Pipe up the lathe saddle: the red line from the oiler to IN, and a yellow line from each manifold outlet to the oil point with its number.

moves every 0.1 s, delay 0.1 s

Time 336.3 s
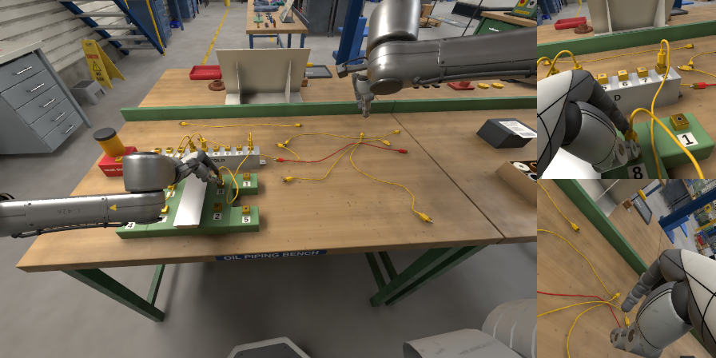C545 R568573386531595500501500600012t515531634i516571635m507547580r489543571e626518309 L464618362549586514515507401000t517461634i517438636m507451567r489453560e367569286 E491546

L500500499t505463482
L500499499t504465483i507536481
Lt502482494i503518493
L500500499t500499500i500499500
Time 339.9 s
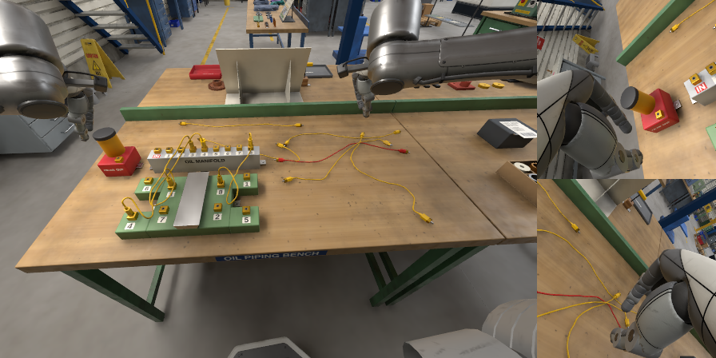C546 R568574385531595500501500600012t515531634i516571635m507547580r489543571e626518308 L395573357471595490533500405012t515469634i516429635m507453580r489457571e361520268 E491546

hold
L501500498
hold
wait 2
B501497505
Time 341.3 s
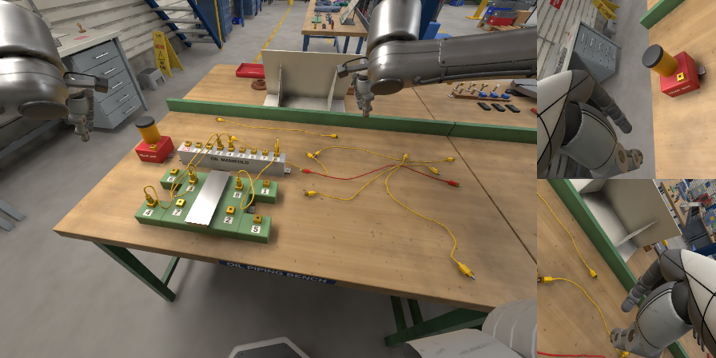C546 R567574385530595499501500600012t515531634i516571635m507547580r489543571e626518305 L395573357470595490533500405012t515469634i516429635m507453580r489457571e360520269 E491546

B503494512
L498499498
hold
hold
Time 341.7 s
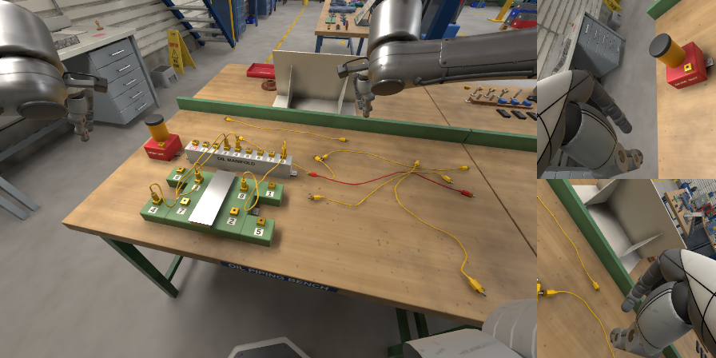C546 R568573385531595500501500600012t515531634i516571635m507547580r489543571e627518308 L395573357471595490533500405012t515469634i516429635m507453580r489457571e361520267 E491546

hold
R502500500t500498500i500501500 Lt500501500
R504500499500501499500t500497500i500502500 Lt500503500i500498500
R508501499499503498500
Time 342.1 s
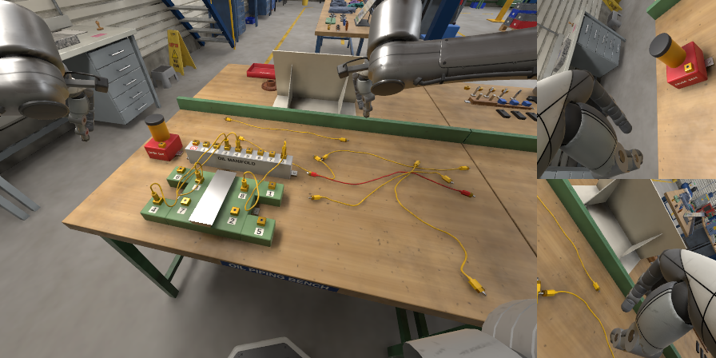C546 R568574385531595500501500600013t515530634i516572635m507547580r489543571e626518308 L395573357471595490533500405013t515470634i516429635m507453580r489457571e361520268 E491546

R515504499498506497500 Li500498500
R523507500497509495500
R529510501495511494500
R533511501495513493500 L501499500
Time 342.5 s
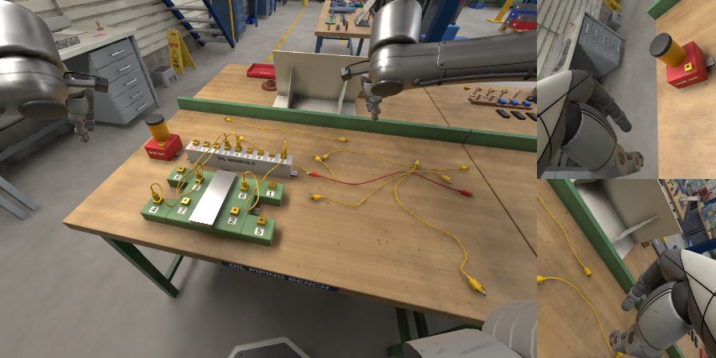C546 R576576385536593493512503599016t515528634i517573635m507547580r489543571e627518308 L395573357471595490533500405016t515472634i516427635m507453580r489457571e361520268 E491546

R537512501495515492500
R540512501494515491500e495503507 L501499499
R541512501494515491500e494503508
R540512501494515491500e494506509
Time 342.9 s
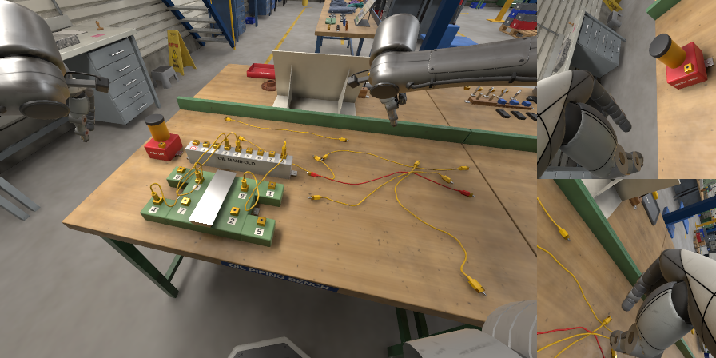C546 R593581385543587476534509594016t515528634i517573635m507547580r489543571e626520310 L396573357471595490533500405016t515472634i516427636m507453580r489457571e361520268 E491546

R540513501494515491500e493508511
R540514501494515491500e492509512
R539513501495515491500 L501499500
R538512501495514491500
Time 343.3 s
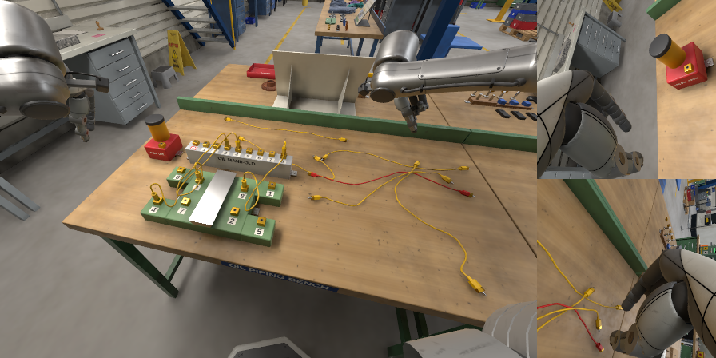C546 R610587386546579458556512582016t515528634i517573635m507547580r489543571e624523313 L396573357471595490533500405016t515472634i516427636m507453580r489457571e361520268 E491546

R540512501494514491500
R541513501494515491500
R541514501494515491500 L501500499
R541513501494515491500e484518518
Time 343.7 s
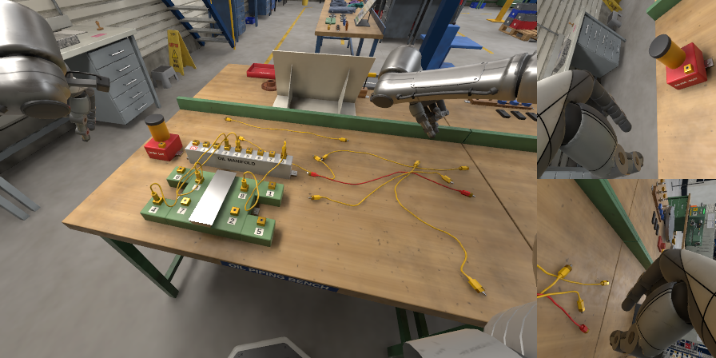C546 R628593386543568441574510566016t515528634i517573635m507547580r489543571e621528318 L396573357471595490533500405016t515472634i516427636m507453580r489457571e362520268 E491546

R542513501495515490500e481520520
R541514501495514490500
R537518499495512492500 L500499499
R532522497496510493500
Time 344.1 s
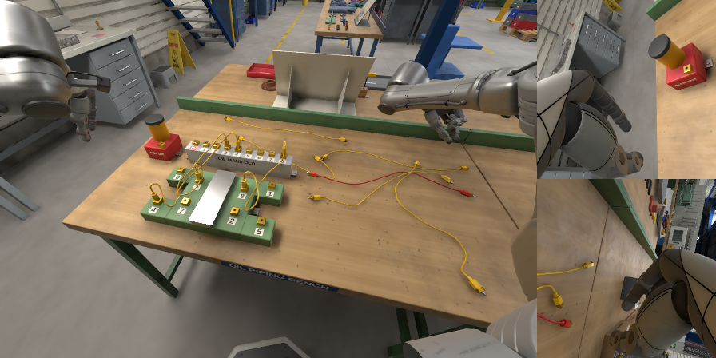C546 R645599386536557426588505547016t515528634i517573635m507547580r489543571e614537325 L396573357471595490533500405016t515472634i516427636m507453580r489457571e362520268 E491546

R524526494497507495500
R517529492499505496500
R510529491
R505527492500500499500
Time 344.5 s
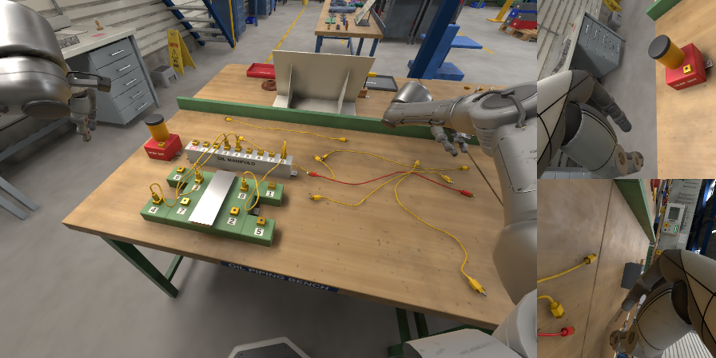C546 R655610383531552420593500536016t515528634i517573635m507547580r489543571e609551330 L396573357471595490533500405016t515472634i516427636m507453580r489457571e362520268 E491546

R502520493
R500512495
R500505497
hold
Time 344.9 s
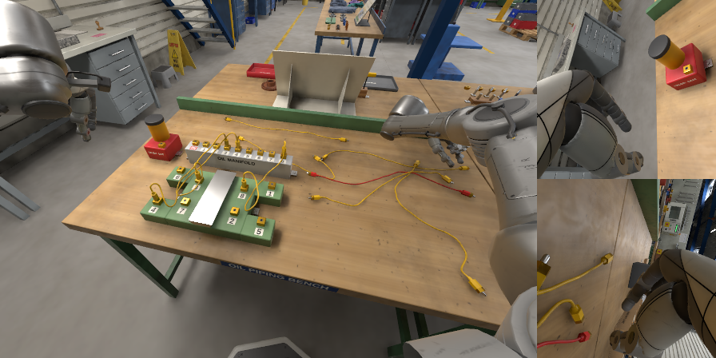C546 R656618381532551420593500537016t515528634i517573635m507547580r489543571e610556329 L396573357471595490533500405016t515472634i516427636m507453580r489457571e362520268 E491546

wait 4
R499498498
L499499498
R499498498
hold
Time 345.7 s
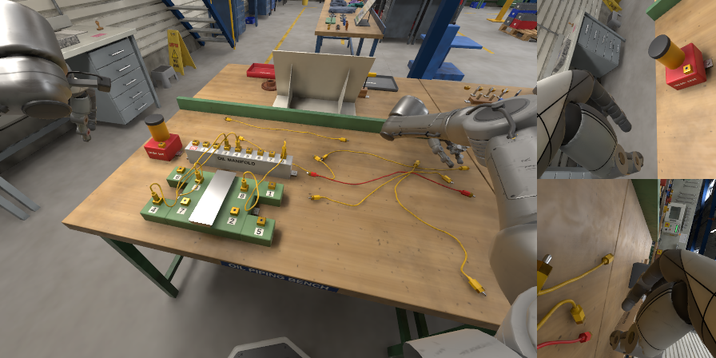C546 R656618381532551420593500537016t515528634i517573635m507547580r489543571e610556329 L396573357471595490533500405016t515472634i516427636m507453580r489457571e362520268 E491546

hold
R499506496500499500500t500501500
R499514494500498500500t500502500i500499500e498504500
R500522493500497500500t501511498i501490498m500500498r500500498
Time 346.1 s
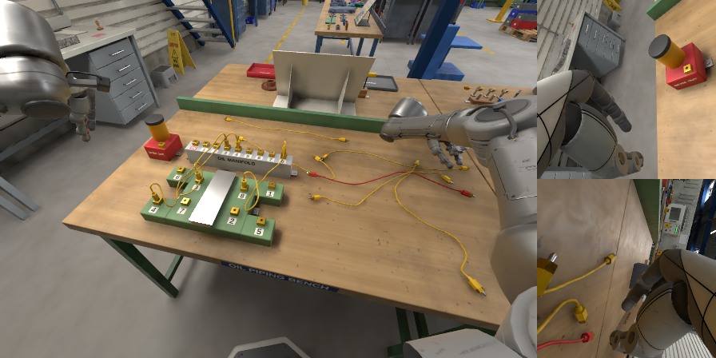C546 R656620381532551421593500538015t515528634i517573635m507547580r489543571e610556329 L396573357471595490533500405016t515472634i516427636m507453580r489457571e362520268 E491546

R500525493500496500500t500502500i499498500m500501500r500500501
R500524494t500506499i500495499m500500499r500500499
R500519496t501514496i502487496m500500497r500501497
R499513498t500497501i500502501m500500501r500500501
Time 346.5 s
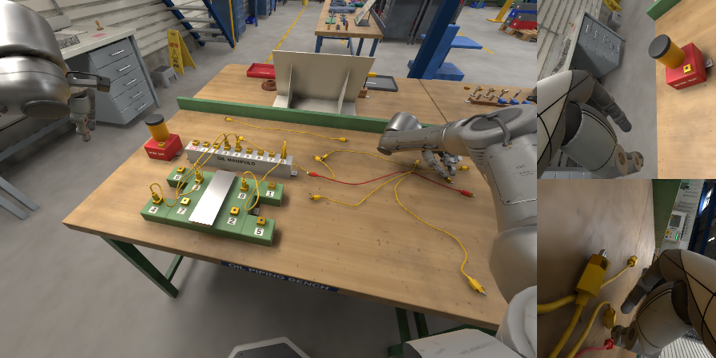C546 R656631379536551422591500542005t516535633i517567634m507547579r489544570e611560328 L396573357471595490533500405016t515472634i516427636m507453580r489457571e361520268 E491546

R499508499r500500502
Rt498490502i498509502
Rt499496501i499505501
hold
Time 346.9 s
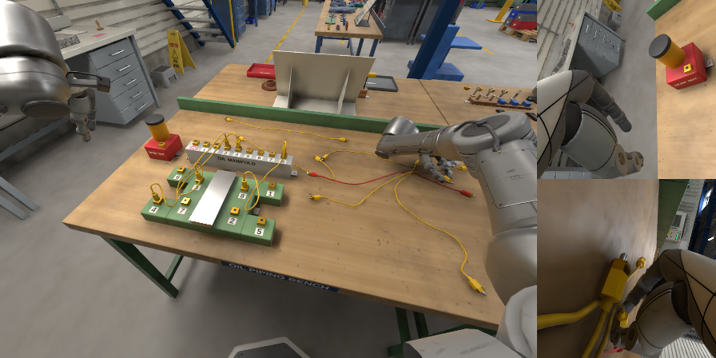C546 R656634379536551422591500541011t515530634i516568635m507547580r489544571e610564329 L396573357471595490533500405016t515472634i516427636m507453580r489457571e362520268 E491546

R501501498i499505501
Rt501504500i500501501
Rt501507500i500497501
Ri500496500
Rt501507500i501493500
Rt501508499i501492499
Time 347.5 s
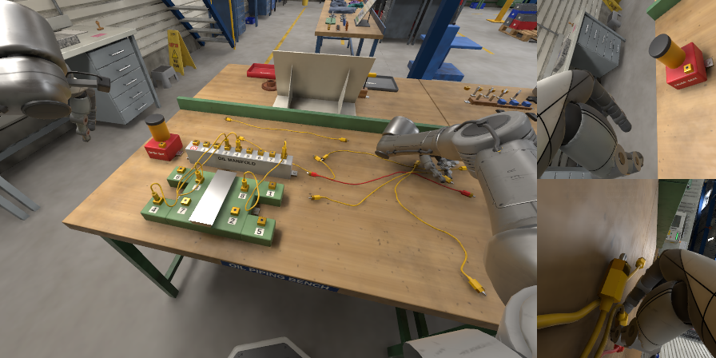C546 R656634379536551422591500542008t516533635i516568636m507547580r489544571e610564329 L396573357471595490533500405016t515472634i516427636m507453580r489457571e362520268 E491546

Rt501509499i501492499
Rt501505499
Rt501514495i502486495m500500498r500500499
Rt503525491i505476491m500500496r500500497
Rt504532487i506469486
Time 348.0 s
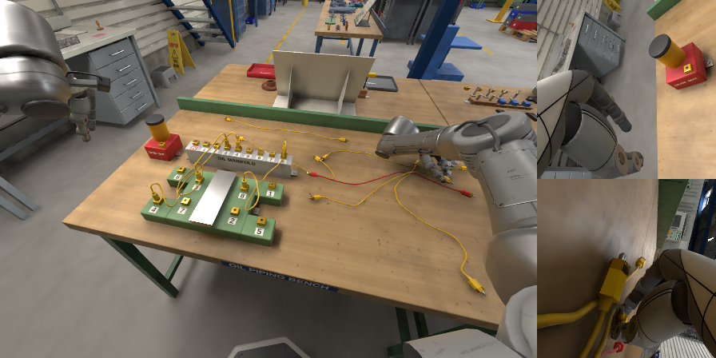C546 R656634379536551422591500542003t516536635i517564636m507547580r489544571e610564329 L396573358471595490533500405016t515472634i516427636m507453580r489457571e362520269 E491546

Rt503531487m500500497r500500497
R499506500500499501500t503530487m500500497r500500497
Rt503530487m500500497r500500497
Rt503530487i506470486m500500497r500500497
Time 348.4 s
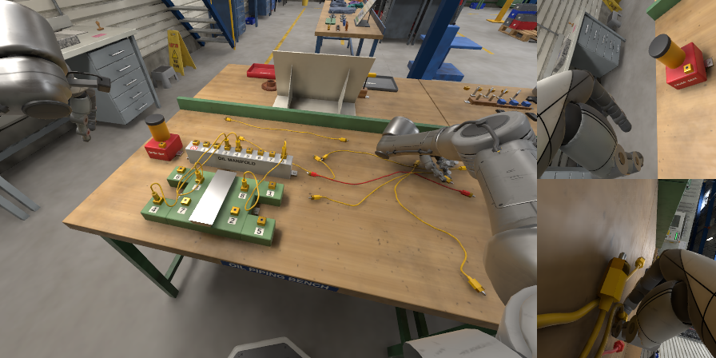C546 R656634379536551422591500542002t516538635i517563636m507547575r489544567e610564329 L396573358471595490533500405016t515472634i516427636m507453580r489457571e362520269 E491546

Rt503530487m500500497r500501497
Rt503535484i507466482m500500497r500501497
R500500499t504538482i508463480m500500497r500501497
R499496499t504539481i508462479m500500497
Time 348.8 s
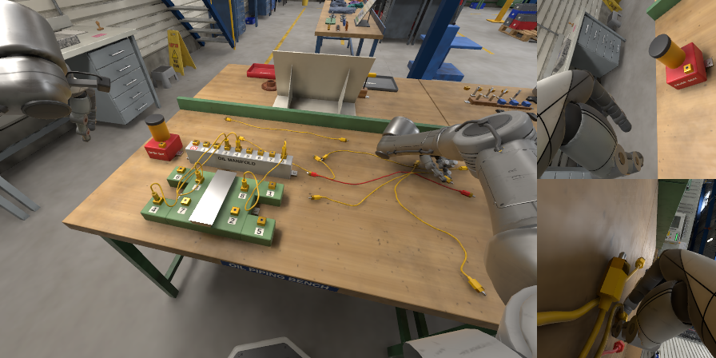C546 R656634379536551422591500542002t516538635i517563636m507548571r489545563e610563329 L396573358471595490533500405016t515472634i516427636m507453580r489457571e362520269 E491546

R499488498t503539481m500501497r500501498
R498480498501499501500t502536483i507465481
R493476498502498504500t500528488i505472487m500501498r500501499
R487476499503496506500t499520493i504480492r500501499
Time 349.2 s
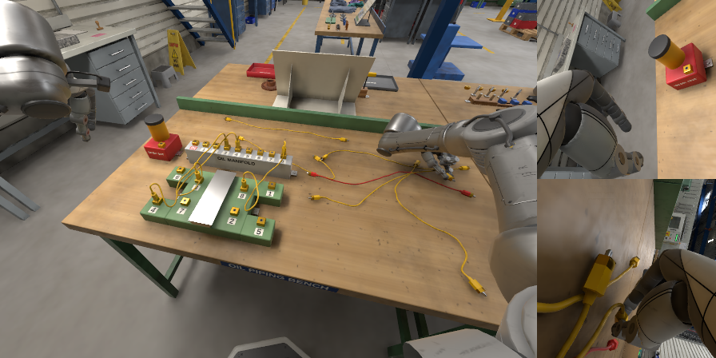C546 R656629379537552423590500543001t516538635i517562636m507548568r489546560e612559327 L396573357471595490533500405016t515472634i516427636m507453580r489457571e361520268 E491546

R480479500504493509500t499521492i504479491e512471491
R475484500505492512500t498521492i502479491
R472486500505491514500t499525490i500477490m500500501
R471487501505490515500t500529488i500474488r500500501
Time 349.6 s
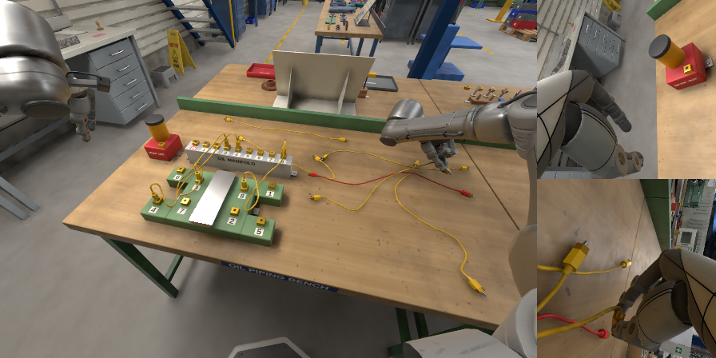C546 R648622380537561429585509552001t516538635i523562636m507549567r489547559e620546322 L396573357471595490533500405016t515472634i516427636m507453580r489457571e361520268 E491546

R471488500506490515500t500533486i506469485
R471488500506490515500t501536483i507466482
R471488500506490515500t501539481i507463479
R471488501506490515500t501539481
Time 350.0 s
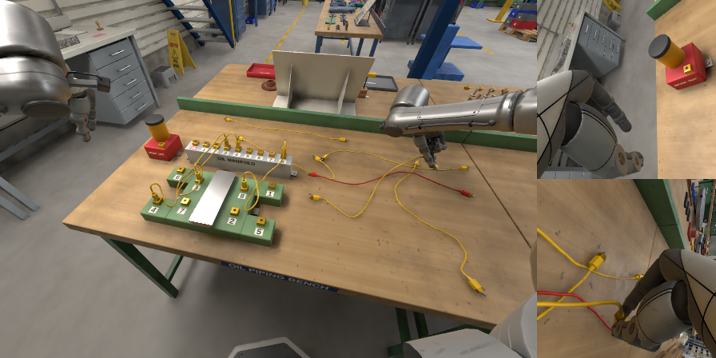C546 R635617381532574441572521566001t516538635i517562636m507549567r489547560e627538315 L396573357471595490533500405016t515472634i516427636m507453580r489457571e361520268 E491546

R471488501506490515500t501538481e508488488
R471488501505490515500t500538481
R471488501505490515500t500538481
R472489501506490515500t500538481
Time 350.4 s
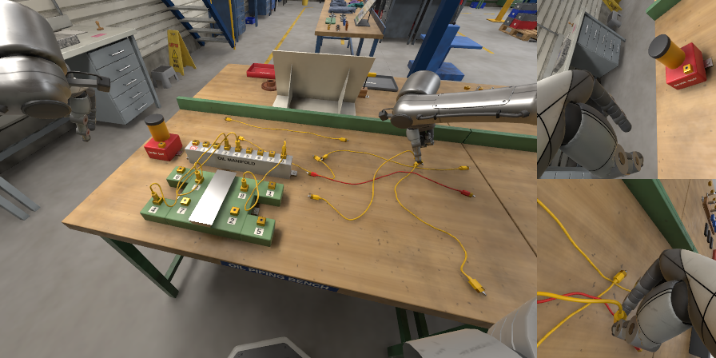C546 R622613382524584452556529578001t517539634i518562636m507549568r489547560e632532308 L396573357471595490533500405016t515472634i516427636m507453580r489457571e361520268 E491546

R472489500506490515500t500538481
R472489500506490515500t499538481
R472489501506490515500t499538481
R472489501506490515500t499538481
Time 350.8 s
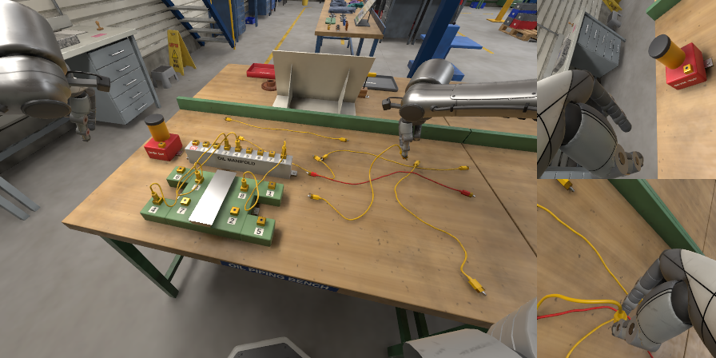C546 R609608383512592463536531588001t517539634i518562636m507549568r489547560e636530302 L396573358471595490533500405016t515472634i516427636m507453580r489457571e361520268 E491546

R472489501506489515500t499538481
R473490501506489516500t499538481
R473490502506490516500t498538481
R473490502506490515500t498538481e502497496
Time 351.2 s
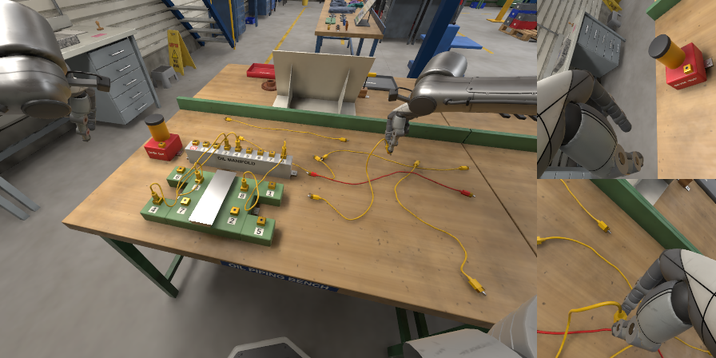C546 R597604384496596471514529595001t517539634i518562636m507549568r489547560e639529297 L396573358471595490533500405016t515472634i516427636m507453580r489457571e362520269 E491546

R472490501506490515500t498538481
R472490501506490515500t498538481
R473490502506490515500t498538481
R473490502506489515500t497538481
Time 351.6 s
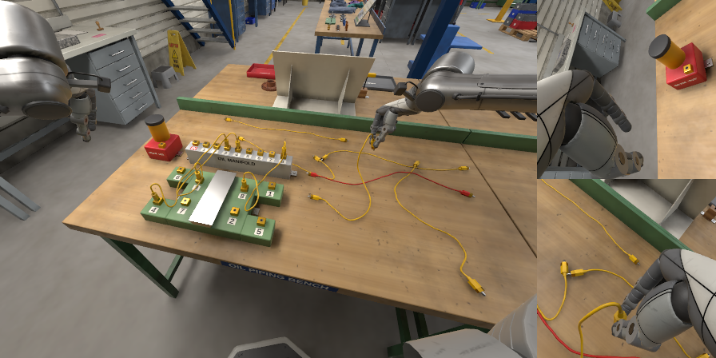C546 R584600385480595478494521598001t517539634i518562636m507549568r489547560e640529295 L396573358471595490533500405016t515472634i516427636m507453580r489457571e362520269 E491546

R472490502506489515500t497538481
R473491502506490515500t497538481
R475492502505491514500t497538481
R479492502505492512500t497538481
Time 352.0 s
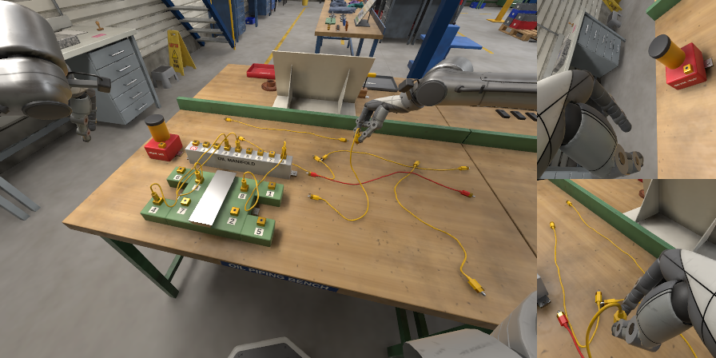C546 R571596386463591481475509596001t517539634i518562636m507549568r489547560e640530295 L396573358471595490533500405016t515472634i516427636m507453580r489457571e361520269 E491546

R484494501504494509500t495535483i505465481
R490496500502496506500t494531486i505468484
R495498499t493524490i503476489m500500499r500500499
R499499499500500501500t494519493i502481493
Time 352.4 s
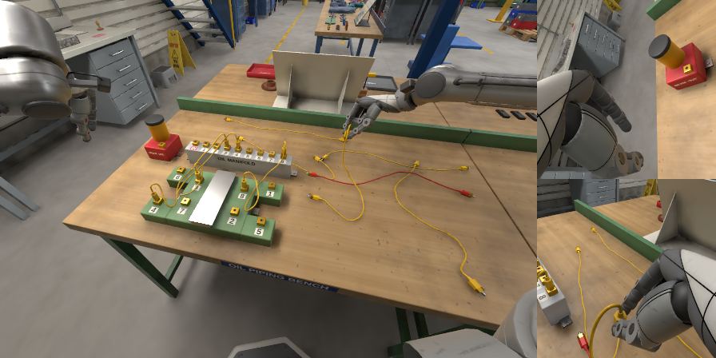C546 R564594387453586482465500594001t517538634i518562636m507549568r489547560e640532297 L396573358471595490533500405016t515472634i516427636m507453580r489457571e361520269 E491546

R500499499t494519493
Rt494519493
Rt494519493m500500501
Rt494519493i503480492
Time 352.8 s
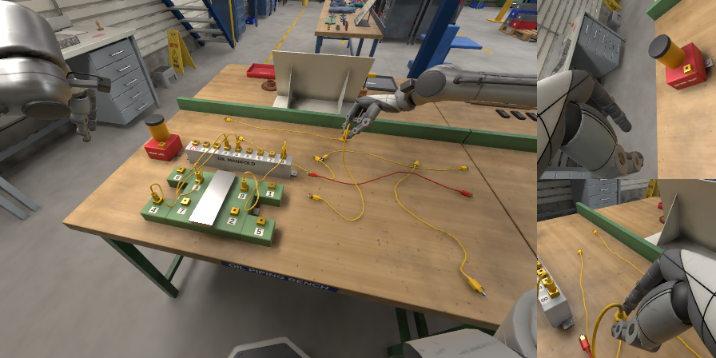C546 R563593387452586482465500594002t516538634i517562636m507549567r489547559e640533297 L396573358471595490533500405016t515472634i516427636m507453580r489457571e361520269 E491546

Rt494520493r500500501 B498496501
Rt495520493 B493487503
Rt495520493 B488477504
Rt495520493 B484469506
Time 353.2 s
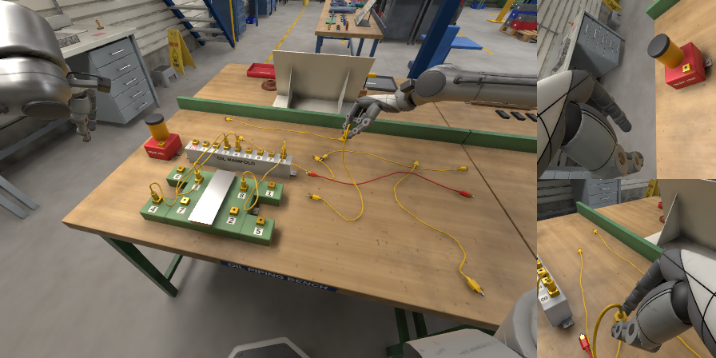C546 R564593387452586482465500594002t516537635i517562636m507549567r489547560e641532296 L396574357471595490533500405016t515472634i516427636m507453580r489457571e363520268 E491546

Rt495520493 B481461507
Rt495520493 B477454508
Rt495520493 B474448509
Rt495520493 B473444511
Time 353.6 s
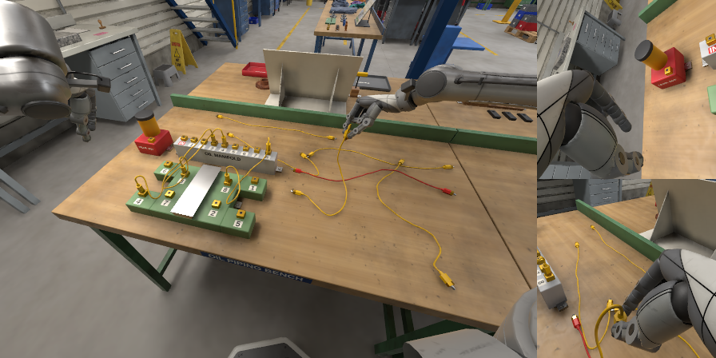C546 R564593387452586482465500594002t516537635i517562636m507549567r489547560e640532297 L396573357471595490533500405016t515472634i516427636m507453580r489457571e362520268 E491546

Rt495520493 B471441511
Rt495520493 B470440511
Rt495520493 B470440511
Rt495520493 B471440511
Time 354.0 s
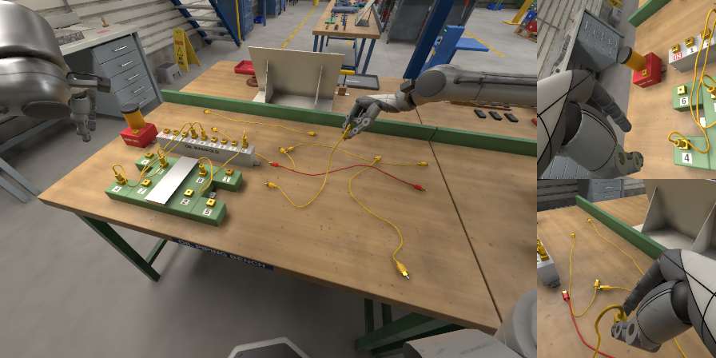C546 R563593387452586482465500594002t516537635i517562636m507549567r489547560e640533297 L396573357471595490533500405016t515472634i516427636m507453580r489457571e362520268 E491546

Rt495520493 B472443511
Rt495520493 B474448510
Rt495520493 B476453508
Rt495520493 B480459507
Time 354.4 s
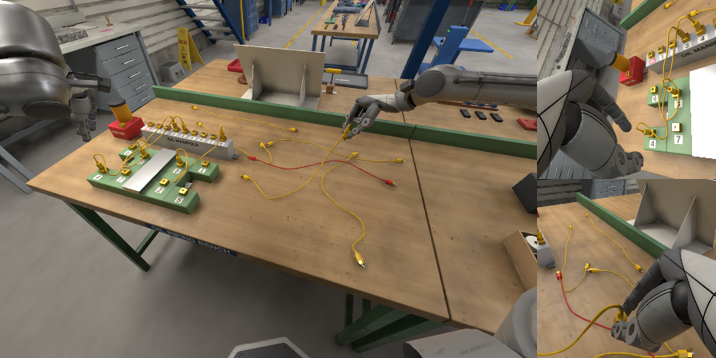C546 R563594387452586482465500594002t516537635i517562636m507549567r489547560e639533297 L396573358470595490533500405016t515472634i516427636m507453580r489457571e361521269 E491546

Rt495520493 B484467506
Rt495520493 B488476505
Rt495520493 B492485503
Rt495520493
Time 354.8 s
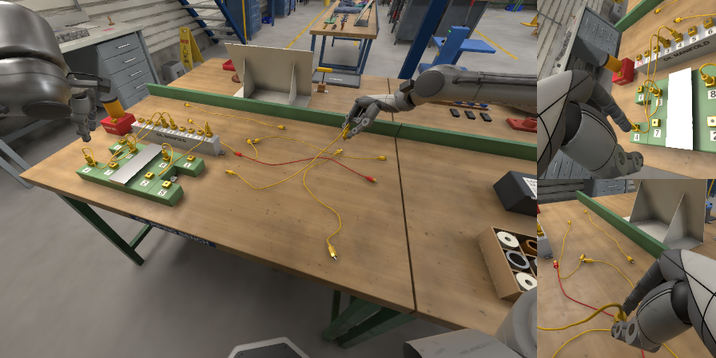C546 R563594388452586482465500594002t516537635i517562636m507549567r489547560e638533298 L395573358470595490533500405016t515472634i516427636m507453580r489457571e360521269 E491546

Rt495520493
R498499499t495520493
Rt495520493
Rt495520493 L502498498
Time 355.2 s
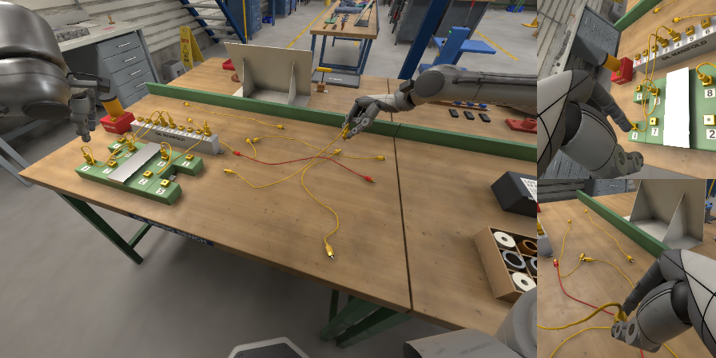C546 R563594387452586482465500594002t516537635i517562636m507549567r489547560e640533297 L396574358471595490533500405016t515472634i516427636m507453580r489457571e362521268 E491546

Rt495520493
Rt495520493
Rt495520493
Rt495520493
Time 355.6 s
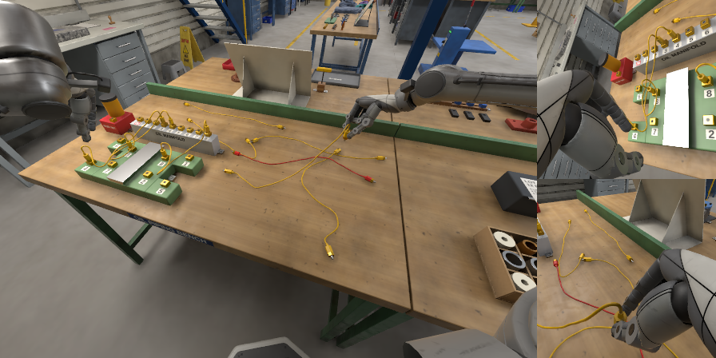C546 R563594387452586482465500594002t516537635i517562636m507549567r489547560e640533297 L396573358470595490533500405016t515472634i516427636m507453580r489457571e361521269 E491546

Rt495520493
Rt495520493
Rt495520493 L501499499
Rt495520493 L504501500500501501500
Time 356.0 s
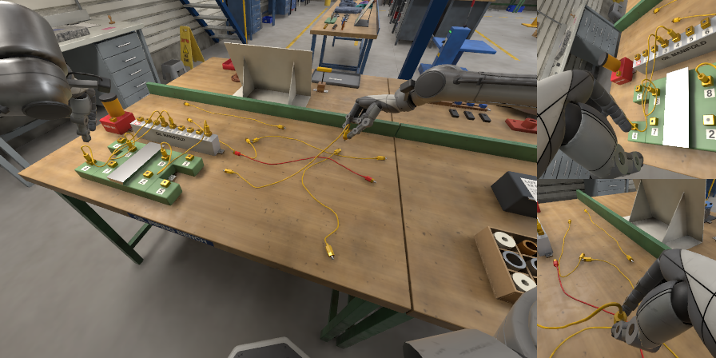C546 R563594387452586482465500594002t516537635i517562636m507549567r489547560e640533297 L396573358471595490533500405016t515472634i516427636m507453580r489457571e361521269 E491546

R499499498t495520493 L509503503500501503500
R498499497t495520493 L517508506499502506500
R498500497t495520493 L525512510499504508500
R498500497t495520493 L534515514499506510500
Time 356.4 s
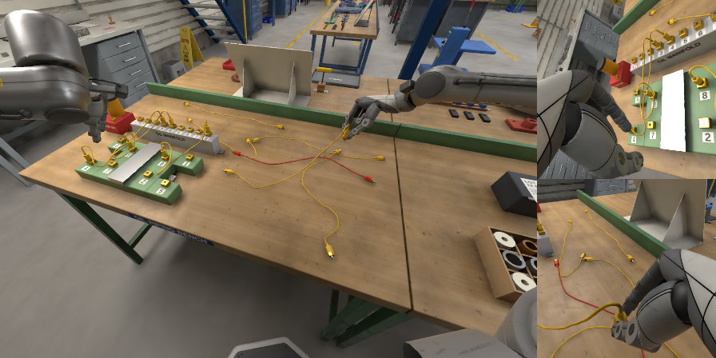C546 R563594387452586482465500594002t516537635i517562636m507549567r489547560e640533297 L401576360464593490530501405016t515472634i516427636m507453580r489457571e364521274 E491546

R497500496t495520493 L541518516498506512500e531506547
R496500495t495520493 L544520517498506514500e539505550
R496500495t495520493 L545520518498507514500
R496499495t495520493 L545520518498507513500
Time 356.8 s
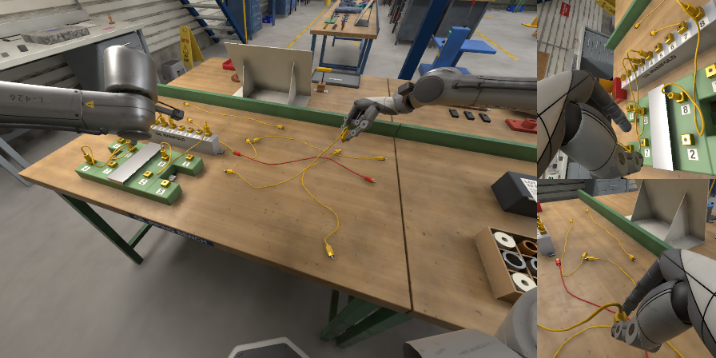C546 R562594385452586482465500594002t516537635i517562636m507549567r489547560e640532296 L418584368447584491521503402016t515472634i516427636m507453580r489457571e376523292 E491546

R495499495t495520493 L544520517499507513500
R495500495t495520493 L543521517499508514500
R495500495t495520493 L544521517498508514500e554513534
R496499495t495520493 L544521517498507513500e556514530
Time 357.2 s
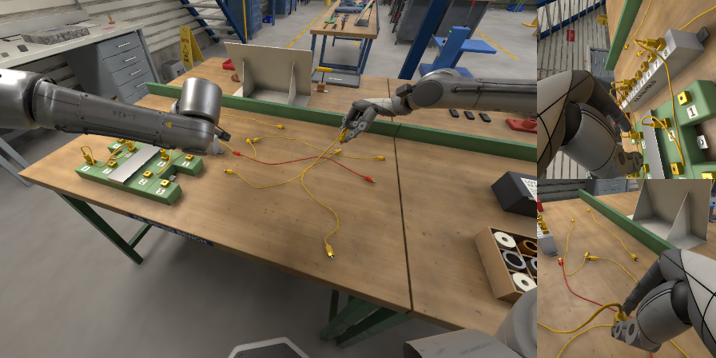C546 R560595384452586482465500594002t516537635i517562636m507549567r489547560e640532296 L437593376430571495509503400016t515472634i516427636m507453580r489457571e396529310 E491546

R496499495t495520493 L543521516499507513500e555517525
R496501496t495520493 L541523514499506511500e552520520
R496502496t495520493 L539525512499506509500e550522516
R496503496t495520493 L536528508499505507500e546524512
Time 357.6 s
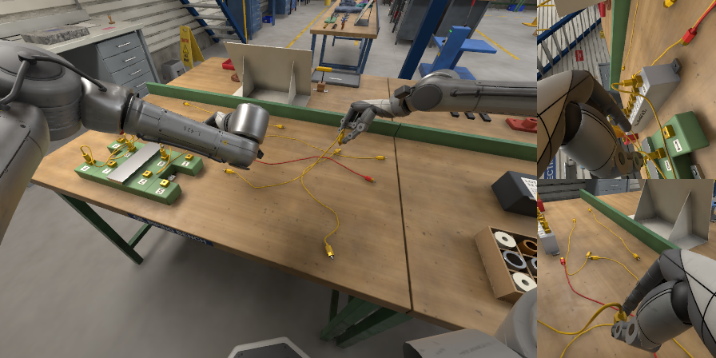C546 R558595382452586482465500594002t516537635i517562636m507549567r489547560e640532295 L455602384418557500500501400016t515472634i516427636m507453580r489457571e420535321 E491546

R497504497500501500500t495520493 L533530504500503504500
R498504498t495520493 L527528501500502502500
R499504498t495520493 L520524499
R499503498t495520493 L513517498
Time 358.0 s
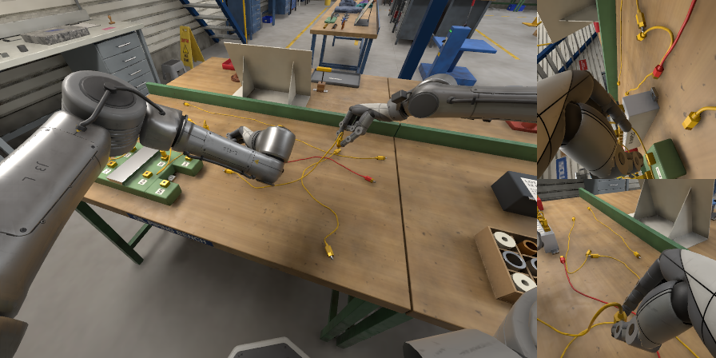C546 R558597382451586482466500594002t516537635i517562636m507549567r489547560e640532295 L469614386414551503496499400016t515472634i516427636m507453580r489457571e437546325 E491546

Rt495520493 L507510498
R498500499t495520493 L502504498
Rt495520493
Rt495520493
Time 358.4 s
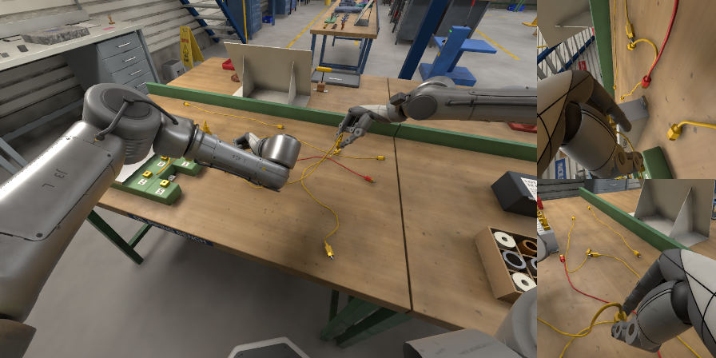C546 R558598382452586482466500594002t516537635i517562636m507549567r489547560e640533296 L472618386414551503496500400016t515472634i516427636m507453580r489457571e441551326 E491546

Rt495520493
Rt495520493 L499500499t501498500i500502500
Rt495520493 L498503499501503500500t500496499i500504499
Rt495520493 L497507498501506500500t501487497i501512497m500500498r500500498
Rt495520493 L494512497500510500500t500501500i500501500m499500500r500500499
